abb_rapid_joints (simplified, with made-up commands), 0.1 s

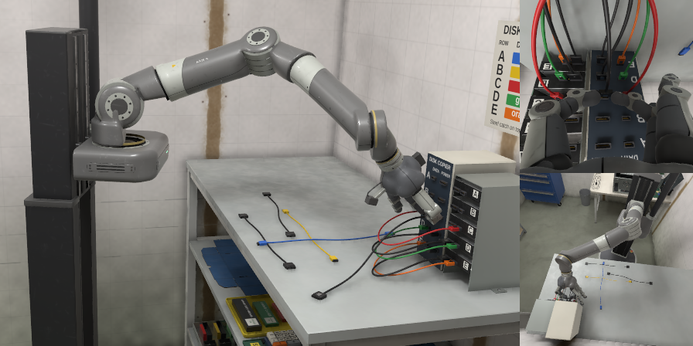R joints -9 65 -56 78 79 75 158, 831 -180 135, 60 25 -76, -32 95 6, 16, tips 0 -22 158, 30 102 174, 0 18 161, -30 94 176. Torso joints 773. Base. Camera 432 -1663 613, 0 97 -26, 100 2 5
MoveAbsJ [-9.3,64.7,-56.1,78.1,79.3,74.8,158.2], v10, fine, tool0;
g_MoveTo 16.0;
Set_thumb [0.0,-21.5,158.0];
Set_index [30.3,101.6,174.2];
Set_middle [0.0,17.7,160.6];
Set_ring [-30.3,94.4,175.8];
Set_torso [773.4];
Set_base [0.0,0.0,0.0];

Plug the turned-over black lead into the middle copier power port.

MoveAbsJ [-8.3,65.1,-56.1,76.6,78.1,75.8,158.7], v60, fine, tool0;
g_MoveTo 1.5;
Set_thumb [0.0,-12.5,153.2];
Set_index [30.3,107.1,170.2];
Set_middle [0.0,2.7,152.9];
Set_ring [-30.3,94.5,175.8];
